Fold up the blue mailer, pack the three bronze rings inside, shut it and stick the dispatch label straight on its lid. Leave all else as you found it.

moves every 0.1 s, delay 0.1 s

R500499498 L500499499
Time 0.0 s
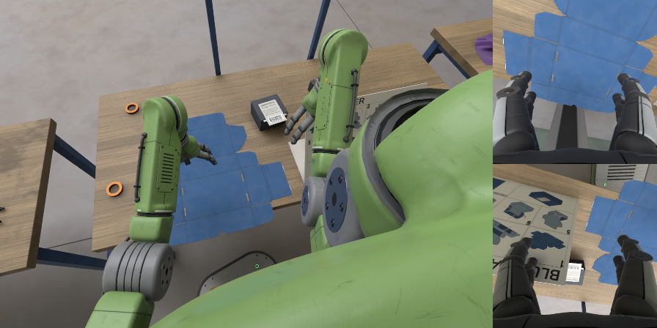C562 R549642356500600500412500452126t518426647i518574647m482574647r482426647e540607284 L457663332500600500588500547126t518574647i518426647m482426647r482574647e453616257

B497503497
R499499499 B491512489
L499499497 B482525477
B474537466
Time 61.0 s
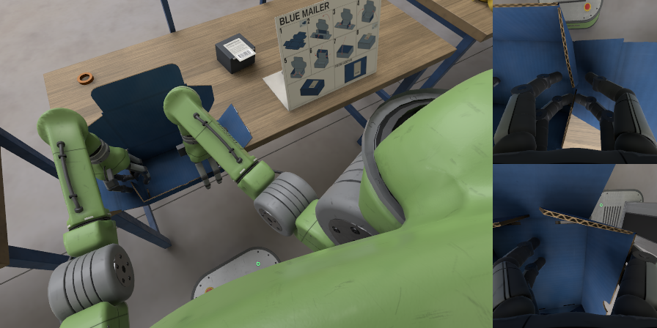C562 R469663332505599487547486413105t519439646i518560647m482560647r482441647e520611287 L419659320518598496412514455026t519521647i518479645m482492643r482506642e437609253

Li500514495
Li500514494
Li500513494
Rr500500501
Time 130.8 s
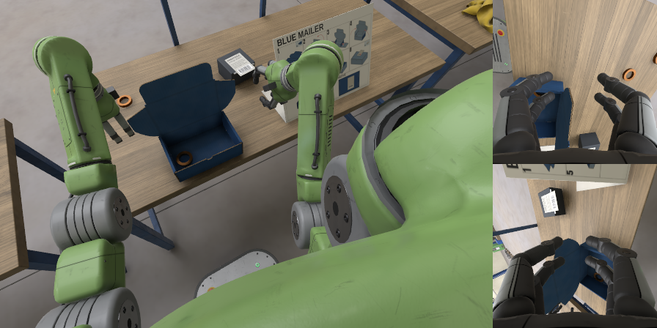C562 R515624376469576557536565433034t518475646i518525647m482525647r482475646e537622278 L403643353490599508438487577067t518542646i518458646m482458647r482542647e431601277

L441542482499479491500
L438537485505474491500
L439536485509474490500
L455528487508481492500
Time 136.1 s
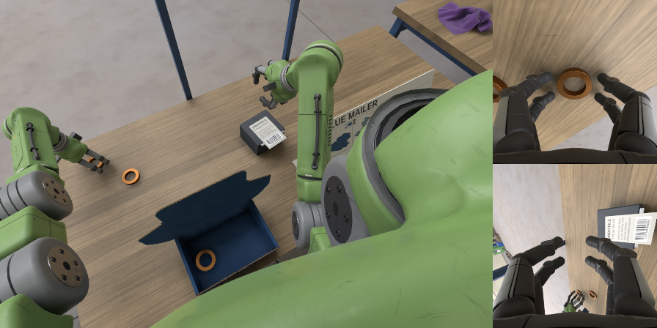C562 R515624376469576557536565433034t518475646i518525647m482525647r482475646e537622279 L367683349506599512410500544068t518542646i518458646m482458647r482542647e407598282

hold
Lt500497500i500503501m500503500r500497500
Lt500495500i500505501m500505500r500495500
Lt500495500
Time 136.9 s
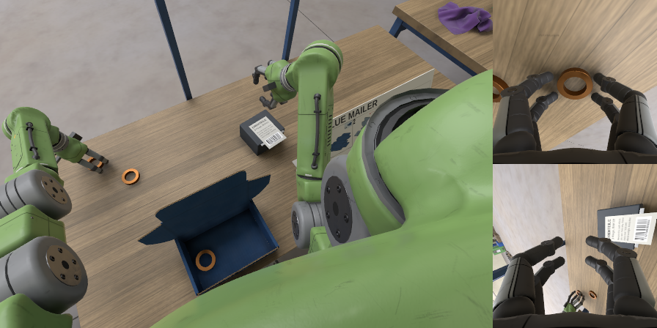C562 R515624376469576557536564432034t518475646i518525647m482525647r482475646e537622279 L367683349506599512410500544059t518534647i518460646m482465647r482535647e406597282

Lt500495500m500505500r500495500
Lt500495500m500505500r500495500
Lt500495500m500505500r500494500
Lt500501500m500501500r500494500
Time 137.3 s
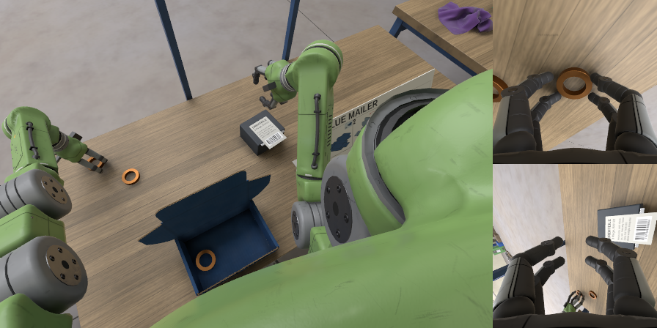C562 R515624376469576557536564432034t518475646i518525647m482525647r482475646e537622278 L367683349506599512410500544055t518530647i518459647m482470647r482530647e407597282

Lt500501500r500494500
Lt500498499i500502499m500503499r500498499
Lt500492498i500510499m500511497r500491497
Lt500487497i500518498m500519495r500484495
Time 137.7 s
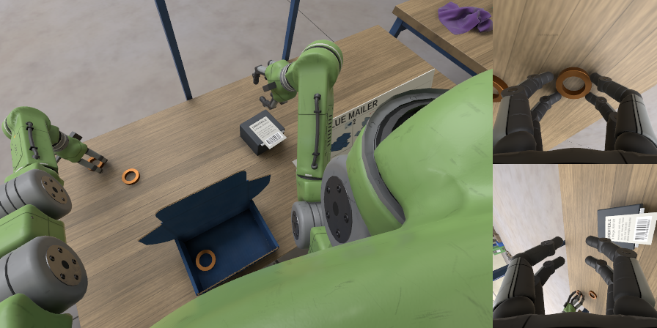C562 R515624376469576557536564432034t518475646i518525647m482525647r482475646e537622278 L367683349506599512410500544054t518529646i518460646m482470647r482526647e407597282

Lt500485496i500521497m500523493r500480493
L501501498i500514498m500524493
L501497498i500512498
L501490498m500523493r500484495
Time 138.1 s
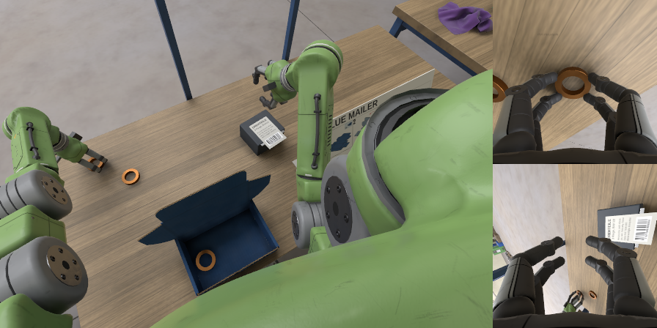C562 R515624376469576557536564432034t518475646i518525647m482525647r482475646e537622278 L367683349506599512410500544043t519526646i518467646m482471646r482522645e407597282

L501476497i500513497r500486496
L501463499t499489497i500510498m500516495r500490497
L501470499t499491497i500508498m500514496r500492497
L502485498t499489497i500510498m500516495r500490497
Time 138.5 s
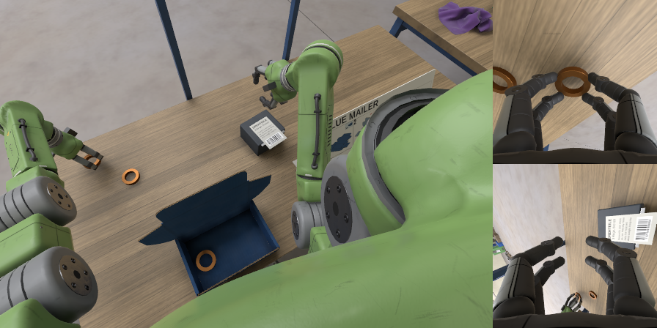C562 R515624375470577557536564432034t518475646i518525647m482525647r482475646e538622278 L367673348506599512410500544044t519526646i518466646m482474646r482520645e409599278

Lt500488496i500513497m500518494r500488496
Lt500487496i500514497m500519494r500487496
hold
hold
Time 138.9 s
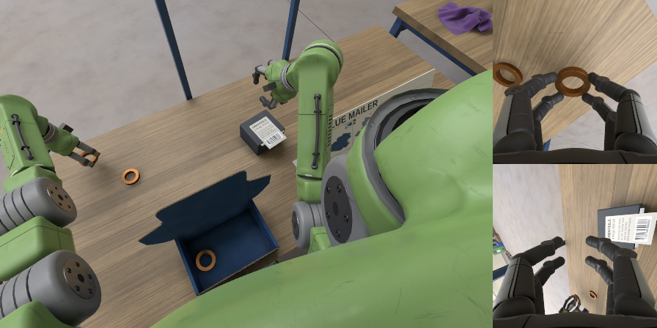C562 R515624376469576557536564432034t518475646i518525647m482525647r482475646e537622278 L367671348506599512410500544043t519526646i518467646m482474646r482520645e409599279

R501499498
R502499498 L501497498
hold
hold
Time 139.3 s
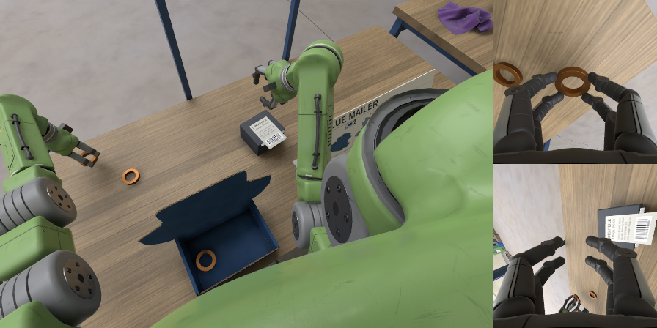C562 R515624375469576557536564432034t518475646i518525647m482525647r482475646e538622278 L367671348506599512410500544043t519526646i518467646m482474646r482520646e409599278

hold
B495500500
B483501500
B467501501
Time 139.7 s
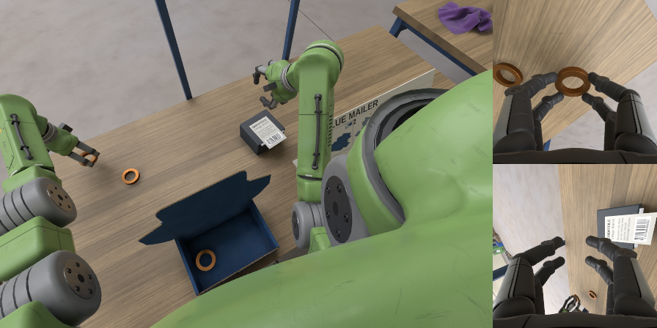C563 R515624375470577556536564432034t518475646i518525647m482525647r482475646e539622276 L368672347506599511410501544043t519526646i518467646m482474646r482520646e410599276

L503495495 B455502502
B451502502
B458502501
B472500500
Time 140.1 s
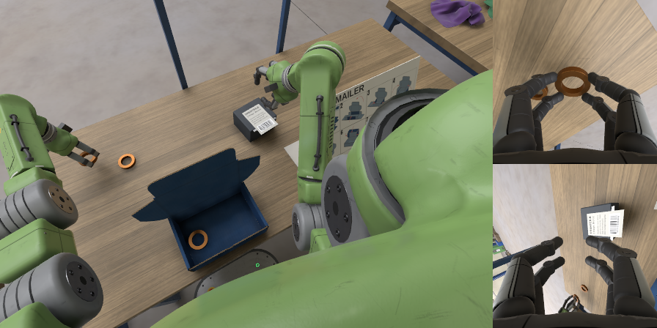C562 R515623376469576557536565433034t518475646i518525647m482525647r482475646e537622280 L367670349506599513410499544043t519526646i518467646m482474646r482520646e408599280

hold
hold
hold
Lt499487496i501514497m501519493r501488495
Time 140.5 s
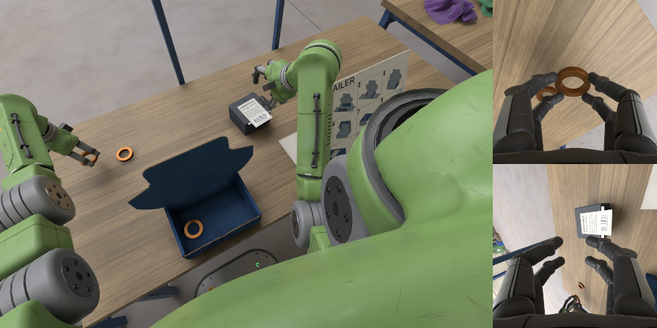C562 R515624376469577557536564432034t518475646i518525647m482525647r482475646e537622279 L367671349506599512410500544043t519526646i518467646m482474646r482520646e408598279

Li501514497m501519493r501488495
Li501514497m501519494r501488496
R503497494 Li501514497m501519494r501488496
Li501514497m501519494r501488496
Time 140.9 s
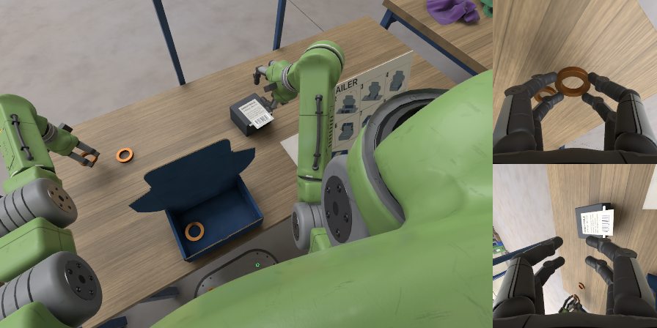C562 R515623375469576557536565433034t518475646i518525647m482525647r482475646e537622278 L367671348506599512410500544043t519526646i518467646m482474646r482520646e409599279

Li501514497m501519494r501488496
Li501514497m501519494r501488496
L501498499500501500500i501514497m501519494r501488496
L514483493501514503500i501514497m501519493r501488496
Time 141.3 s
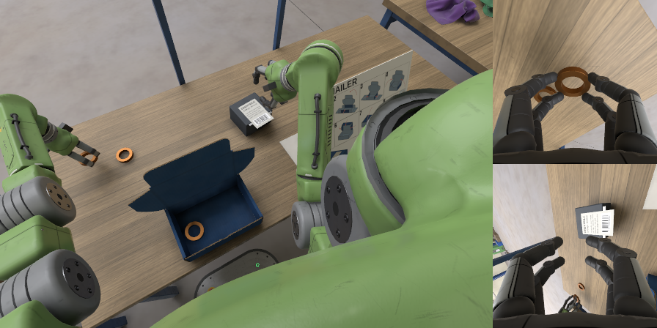C563 R515624375470577557536564432034t518475646i518525647m482525647r482475646e538622277 L367671348506599512410500544043t519526646i518467646m482474646r482520646e409599278

L530465486502530508500i502514497m501519493r501488496e527528480
L542453480504539513500i502514497m501519493r502488496
L546451476505541515500i502514497m502519493r502488496
L547452474506540515500i502514497m502519493r502488496
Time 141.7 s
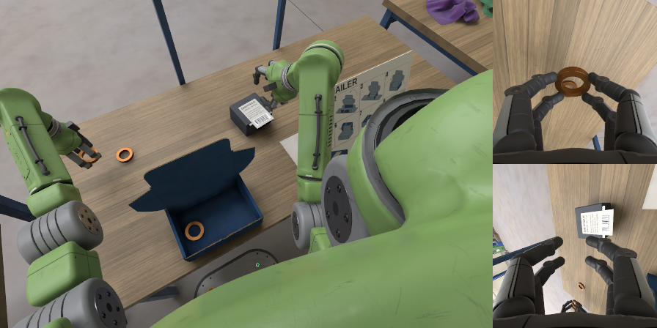C562 R515624375469576557536564432034t518475646i518525647m482525647r482475646e537622278 L381655342497599517442484580043t519526646i518467646m482474646r482520646e423611267

L546455474506537515500i502514497m502519493r502488496
L547455473507533514500i502514497m502519493r502488496
L550454470508531514500i502514497m502519493r502488496
L550454468508529513500i502514497m502519493r502488496
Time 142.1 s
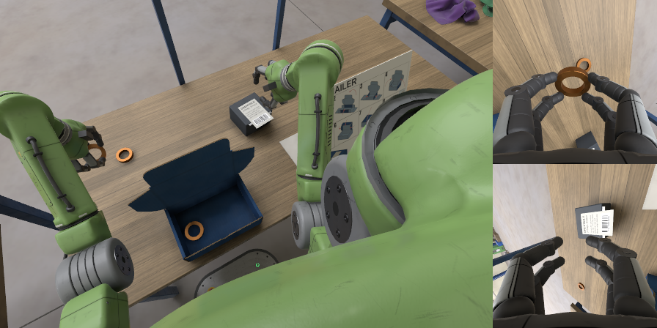C562 R515624376469577557536564432034t518475646i518525647m482525647r482475646e537622278 L400636331487594532491467594043t519526646i518467646m482474646r482520646e437618252

L549455467508527511500i502514497m502519493r502489496
L548456467508525510500i502514497m502519493r502489496
L548456467507523509500i502514497m502519493r502489496
L551457466507521507500t499487496i502514497m502519493r502489496
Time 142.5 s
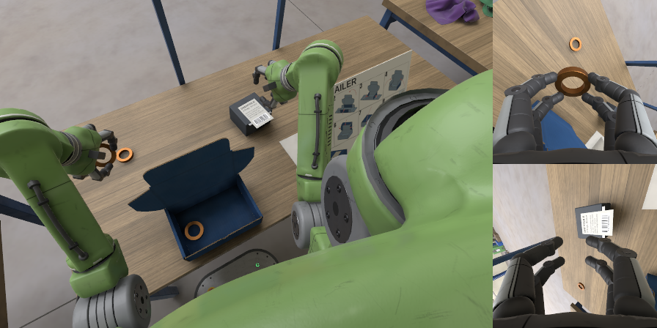C562 R515624376469576557536564432034t518475646i518525647m482525647r482475646e537622279 L417620320486588546525458587043t519526646i518467646m482474646r482520646e443619241

L554458465507518504500i502514497m502519493r502489496
L559466466505513499500i502514497m502519494r502489496
L563476469502507494500i502514497m502519493r502489496e509487471
L567498477497498487500i502514497m502519493r502489496
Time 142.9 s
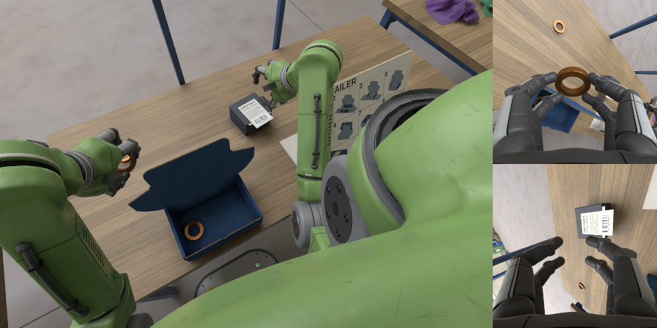C562 R515624376469576557536564432034t518475646i518525647m482525647r482475646e537622279 L443604305495583556544452575043t519526646i518467646m482474646r482520646e450614225

L568521486492488482500i502514497m502519493r502489496
L563542493488481481500i502514497m502519493r502489496
L555552498486478482500i502514497m502519493r502489496
L548557501485477485500i502514497m502519493r502489496
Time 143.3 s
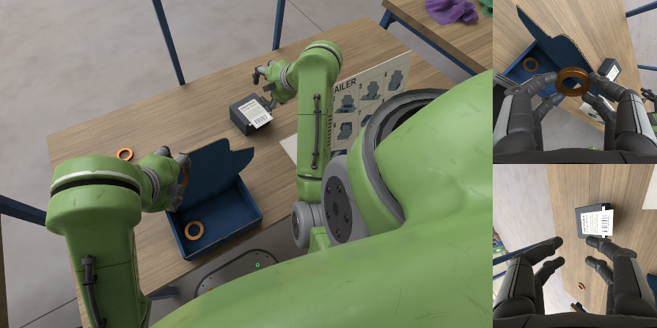C562 R515624376469576557536564432034t518475646i518525647m482525647r482475646e537622279 L466615301503589546519454587043t519526646i518467646m482474646r482520646e450613220

L543558502484476487500i502514497m502519493r502489496
L538559503484476489500i502514497m502520493r502489496
L534559504484477490500i502514497m502520493r502489496
L531562510482476490500i502514497m502519493r502489496
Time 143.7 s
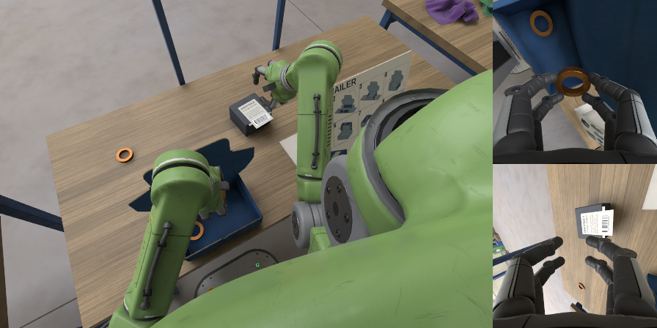C562 R515624376470576557536564432034t518475646i518525647m482525647r482475646e537622279 L483639302506596527482474595043t519526646i518467646m482474646r482520646e451614222

R500499499 L528566515480474489500i502514497m502519493r502489496
L518561513485481492500i502514497m502519493r502489496
L508553506i502514497m502520493r502489496
L501544500499498499500i502514497m502520493r502489496
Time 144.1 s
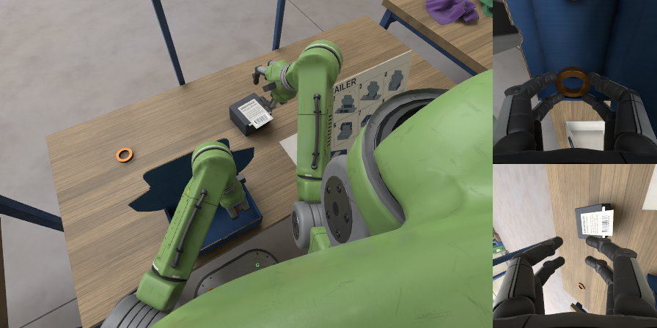C562 R515624376469577557536564432034t518475646i518525647m482525647r482475646e537622278 L492667306512599506454500589043t519526646i518467646m482474646r482520646e455619232

L499538497i502514497m502520493r502489496
L499530498i503514497m502520493r503489496
L500523499i503514497m502520493r503489496
L500514500i503514497m503520493r503489496
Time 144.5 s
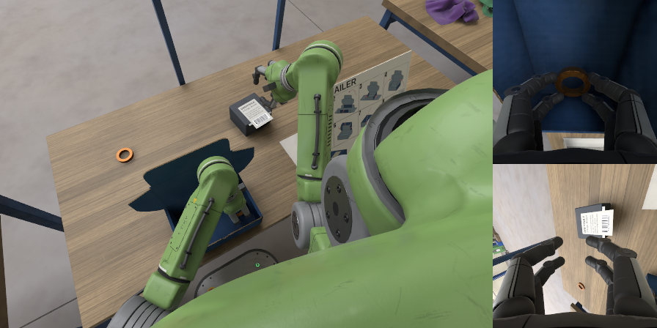C562 R515624376469576557536564433034t518475646i518525647m482525647r482475646e537622279 L492679306512599506453500588043t519526646i518467646m482474646r482520646e455623232

L500508499i503514497m503520493r503489496
L500505498i503514497m503519494r503489497
Li503514497m503519494r503489497
Li503514497m503519494r503489497
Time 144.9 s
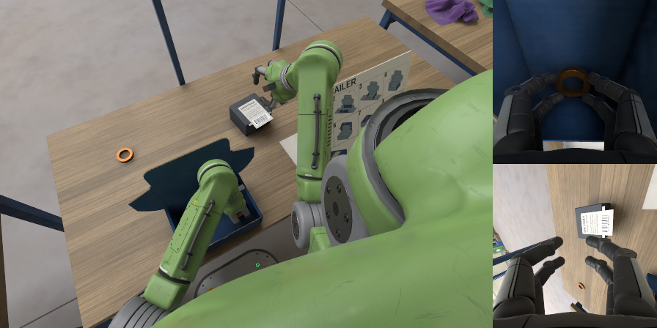C562 R515624376469576557536564433034t518475646i518525647m482525647r482475646e537622279 L493681307513599507453500588043t519526646i518467646m482474646r482520645e455624232

Li503514497m503519494r503489497
L500499500500500500500i503514497m503519494r503489497
Li503514497m503519494r503489497
Li503514497m503519494r503489497
Li503514497m503519494r503490497
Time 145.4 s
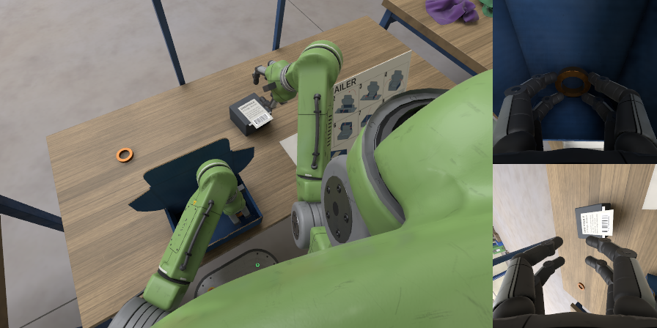C562 R515624376469576557536564432034t518475646i518525647m482525647r482475646e537622279 L492681307513599507453500589043t519526646i518467646m482474646r482520646e455624231

Li503514497m503520493r503490497
L500499499i503514497m503520493r503490496
Li503514497m503520493r503490496
Li503514497m503519493r503490496
Li503514497m503519493r503490497
Lt499489497i503512498m503517495r503491498
L500502498t499495499i501505499m501507498r501496499
L500504497t500501500i500499500m500499500r500501500
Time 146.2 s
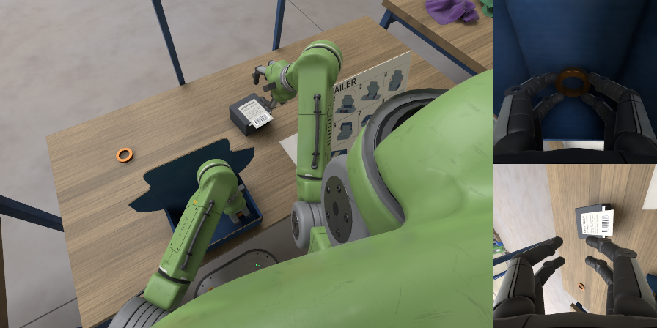C562 R515624376469576557536564432034t518475646i518525647m482525647r482475646e537622279 L492681307513599507453500588043t519526646i518467646m482474646r482520646e455624231

L499505496499500501500i500499500
L499505497499500501500t500501500i500498500m500497500r500502500
Lt500501499i500498500m500496500r500503500
Lt500504500i500495500m500493501r500506501
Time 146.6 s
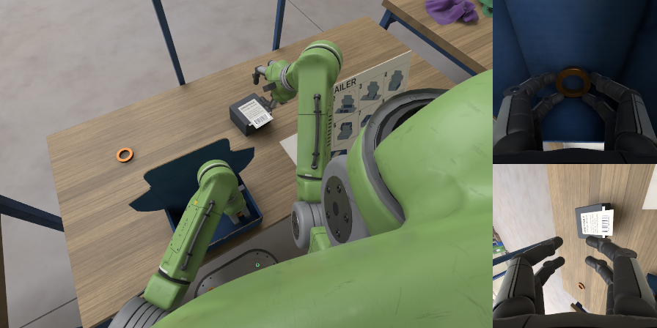C562 R515624376469576557536564432034t518475646i518525647m482525647r482475646e537622279 L493682307513599507453500588047t519528646i518465646m482474646r482521645e455624232

Lt500511500i500490500m500486501r500521501
Lt500514501i500489501m500483501r500526501
Lm500489500r500519500
Lt499507500i500492501m500496500r500506500
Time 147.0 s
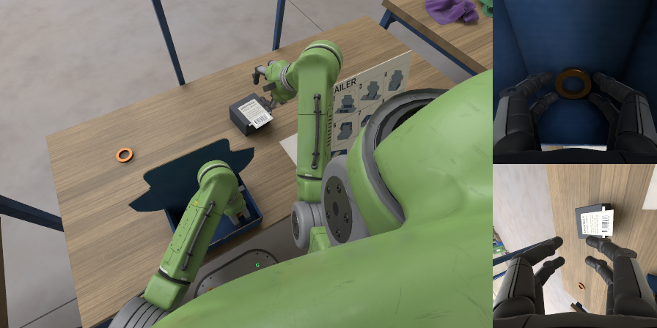C562 R515624376469576557536564432034t518475646i518525647m482525647r482475646e537622279 L492682306513599507453500588063t519538646i518459646m482461647r482537647e455624231

L500501498t499501500i500492501m500501500r500498500
Lt500499500
Li500493500
L500501498i500493500
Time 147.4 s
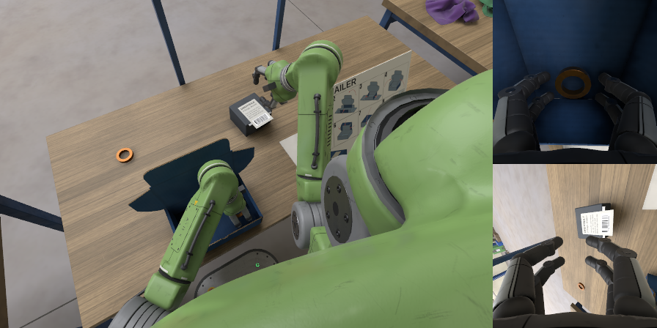C562 R515624376469576557536564432034t518475646i518525647m482525647r482475646e537622279 L492682306513599506453500588073t518543647i518454647m482457647r482543646e455624232

L500500498
L500499498
L500488498
L500472499i500501500
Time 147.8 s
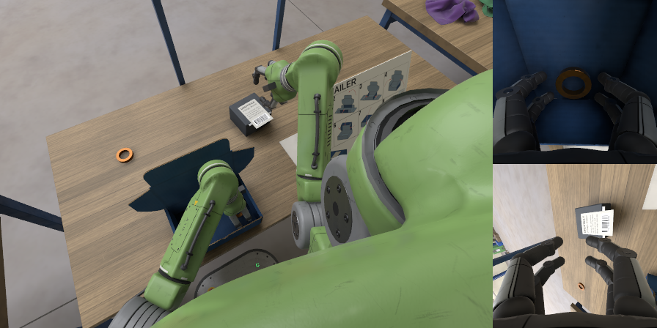C562 R515624376469576557536564432034t518475646i518525647m482525647r482475646e537622279 L492682306512599506453500588078t519543647i518448647m482458647r482542646e455623231

L500456499i500505500
L500445499501500501500i500507500
L503437496507501507500i500508500
L506432493515503515500i500506500
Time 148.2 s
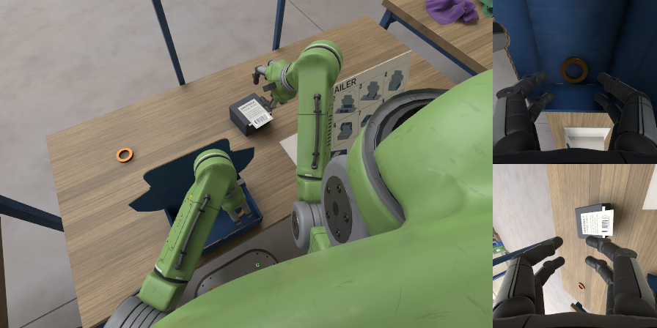C562 R515624376469576557536564432034t518475646i518525647m482525647r482475646e537622279 L492663306511599508453498588074t519542647i518453647m482458647r482542646e455616232

L505430495520503518500e506487494
L500430501522503516500e508492499
L494432507520502514500e509493503
L489434511518501512500
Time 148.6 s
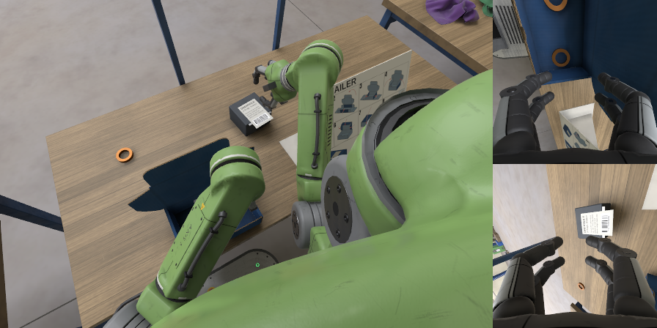C562 R515624376469576557536564432034t518475646i518525647m482525647r482475646e537622279 L493638306493594532460468586069t519542647i518457647m482458647r482542646e457613230

L482437516516500512500
L475441521513500512500
L466449527509500512500
L459458532504499512500
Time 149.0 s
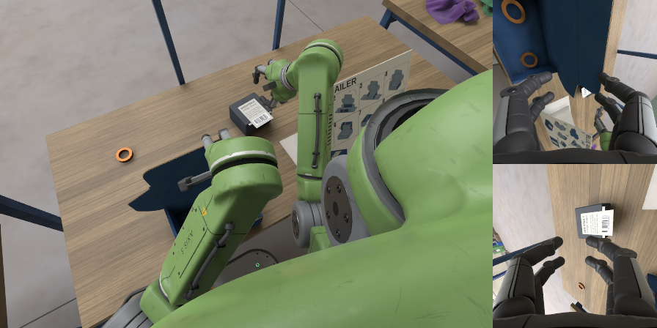C562 R515623376469576557536564432034t518475646i518525647m482525647r482475646e537622279 L484609315477581554470441575069t519542647i518458647m482458647r482542646e462607237

L452473536499496509500
L447487540495494505500
Re500499500 L444505540491492500500e493494540
L444520536489489495500
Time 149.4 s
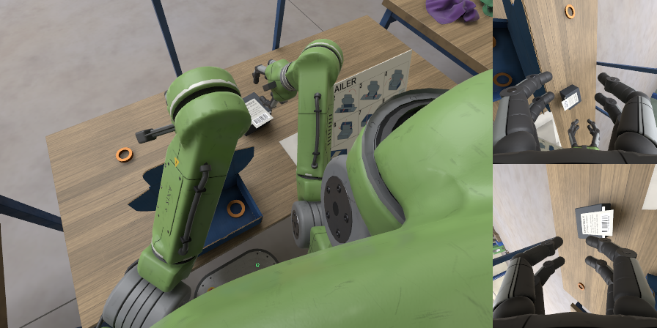C562 R515623376469576557536564432034t518475646i518525647m482525647r482475646e537622279 L464599330466580549471441576069t519542647i518458647m482458647r482542646e462602251

L445533530488487491500
L447542524488485487500
L450546517489484485500
L452548513490484484500e473495519
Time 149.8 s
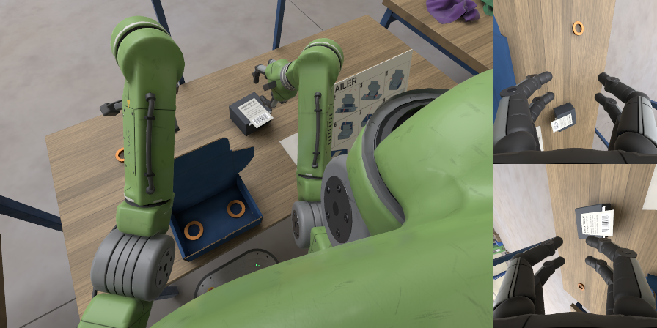C562 R515623376469576557536564432034t518475646i518525647m482525647r482475646e537621278 L442613342470592527450461577069t519542647i518458647m482458647r482542646e453598262

L452549511491484485500e473498518
L451551512493484487500
L450552512495485489500
L451549513496487491500
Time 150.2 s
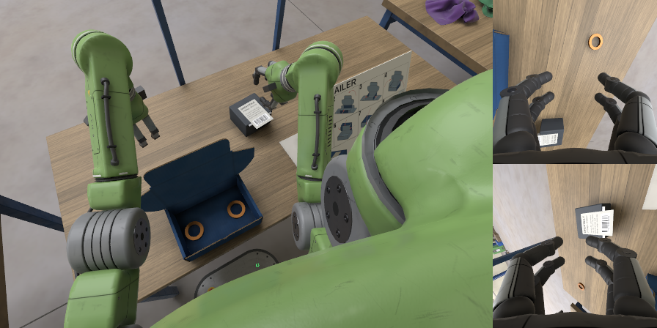C562 R515624376469576557536564432034t518475646i518525647m482525647r482475646e537622278 L423635347485598509428483567069t519542647i518458647m482458647r482542646e442599271

L452548513498488492500
L453548512500489492500
L452550510502488491500
L452550508503487491500
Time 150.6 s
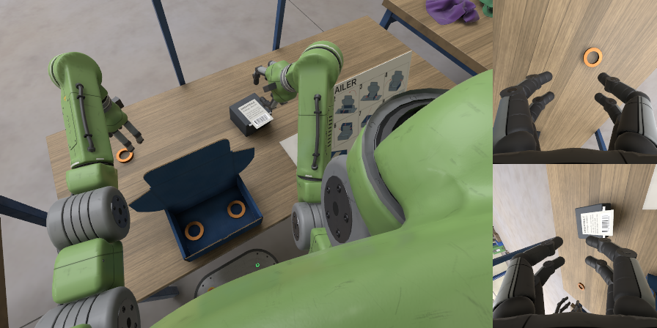C562 R515624375469576557536564432034t518475646i518525647m482525647r482475646e537622278 L406652352495600504417494556069t519542647i518458647m482458647r482542646e433600277

L466535504503490494500
L485516500
hold
hold
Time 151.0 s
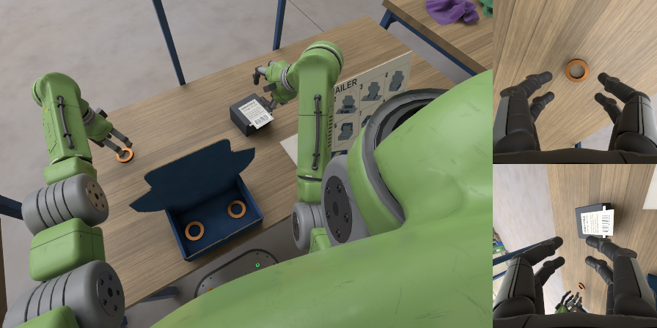C562 R515624375470577557536564432034t518475646i518525647m482525647r482475646e538622277 L392666355503600505411501545069t519542647i518458647m482458647r482542646e424600281

hold
hold
L500501500
L500501500
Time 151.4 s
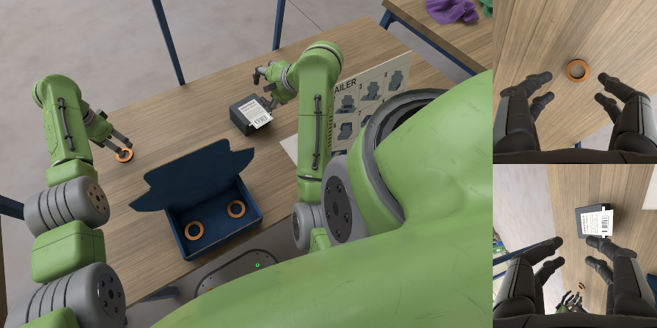C562 R515624375469576557536564432034t518475646i518525647m482525647r482475646e537622278 L392666355503600506411500545069t519542647i518458647m482458647r482542646e423601281

L501501500
hold
hold
hold
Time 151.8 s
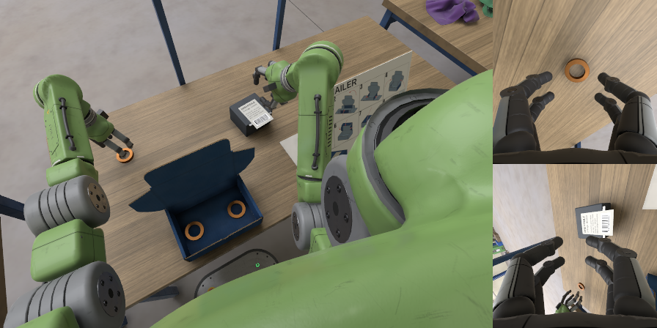C562 R515624375469576557536564432034t518475646i518525647m482525647r482475646e537622278 L393666355503600506411500545069t519542647i518458647m482458647r482542646e423601281

L499514500500499499500
L497528502
L497535501
L499531500
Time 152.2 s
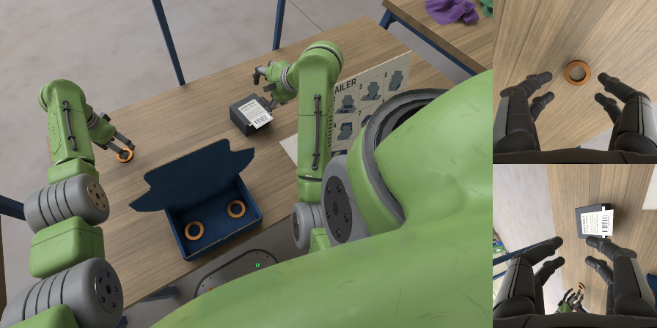C562 R515624375469576557536564432034t518475646i518525647m482525647r482475646e537622278 L392672356504600506410501544069t519542647i518458647m482458647r482542646e422601282

L501525498
L501516498
hold
L501502498
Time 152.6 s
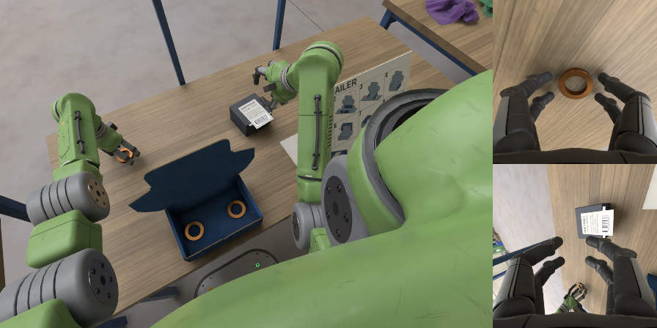C562 R515624375469576557536564432034t518475646i518525647m482525647r482475646e537622277 L392683356504600506410501544069t519542647i518458647m482458647r482542646e422603284

hold
hold
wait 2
Lt500495500i500505500m500505500r500495500
hold
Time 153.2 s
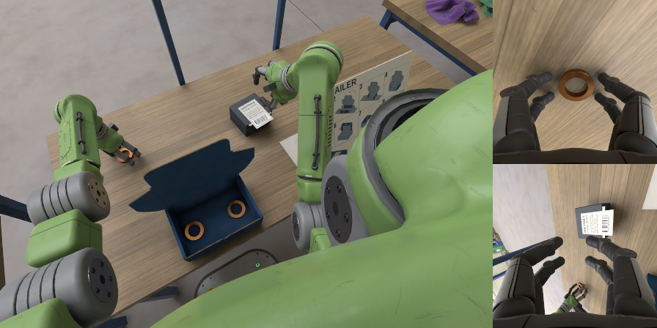C562 R515624375469576557536564432034t518475646i518525647m482525647r482475646e537622278 L392683356504600506410501544068t519541647i518458647m482458647r482541646e422603284

Lt500495500m500505500r500495500
Lt500495500i500505500m500505500r500495500
Lt500495500i500505500m500505500r500495500
Lt500495500i500505500m500505500r500495500
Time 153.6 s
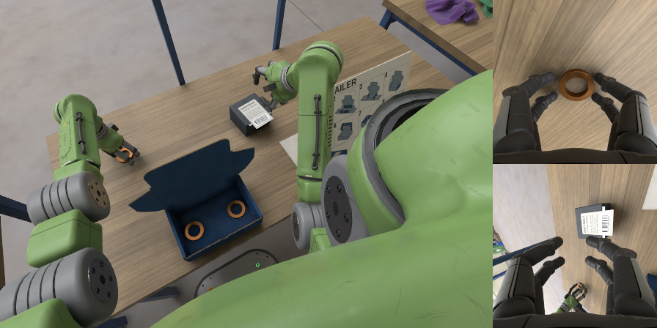C562 R515624375469576557536564432034t518475646i518525647m482525647r482475646e537622278 L392683356504600506410501544056t519535647i518463647m482465647r482535647e421603284

Lt500495500i500505500m500505500r500495500
Lt500495500i500505500m500505500r500495500
Lt500495500i500505500m500505500r500495500
Lt500495500i500505500m500506500r500495500
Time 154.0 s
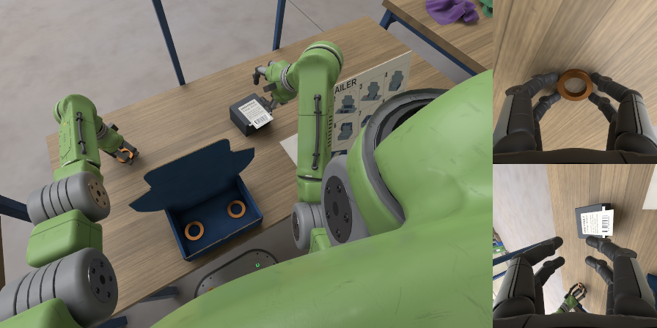C562 R515624375469576557536564432034t518475646i518525647m482525647r482475646e537622278 L392683356504600506410501544047t519530647i518467647m482470647r482530647e422603284

Lt500499500i500505500m500501500r500499500
L500500499i500505500
Lt500496499i500504499m500505498r500496499
Lt500490498i500511498m500514497r500487497
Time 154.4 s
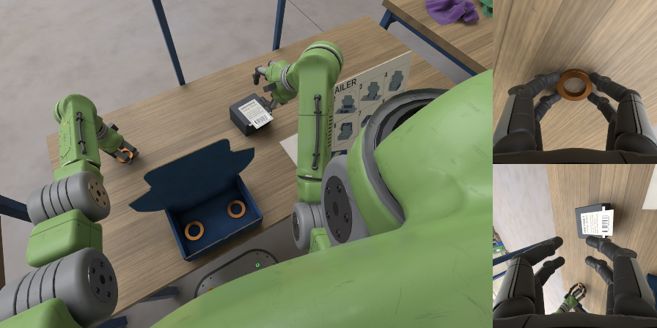C562 R515624375469576557536564432034t518475646i518525647m482525647r482475646e537622278 L392683356504600506410501544044t519529647i518470647m482470647r482530647e421603284

Lt500485496i500518495m500521494r500480494
Lt500484495i500520494m500522493r500479493
L501497498i500520494
L501492498r500480494
L500480499
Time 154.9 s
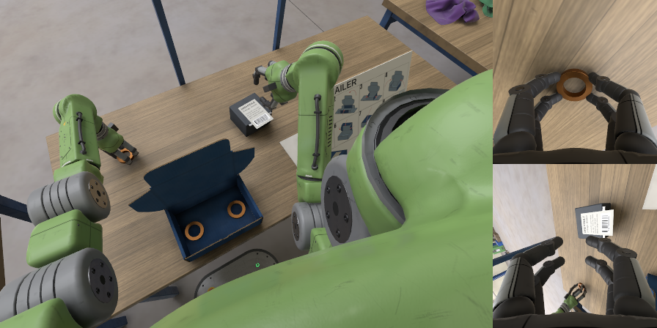C562 R515624375469577557536564432034t518475646i518525647m482525647r482475646e537622277 L392683356504600506410501544040t519527646i518471646m482472646r482527646e422603283

L500466499
L502462487496498502500
L506470463488495506500
L510478444483493511500
